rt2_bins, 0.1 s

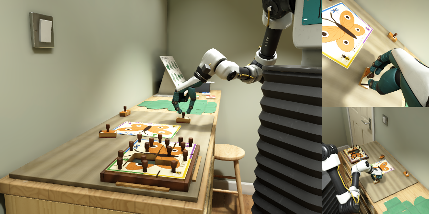R 281 -368 61, 0 -1 -100, 76 -65 0, 17, tips 15 31 124, 24 62 126, 6 64 125, -10 41 66, -21 39 60. Base. Camera 840 545 277, -44 -88 -19, -90 44 1

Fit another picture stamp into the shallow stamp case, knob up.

0 128 128 126 128 128 128 230 128 129 128 128 126 128 128 126 128 128 128 128 128 128 128 128 128 128
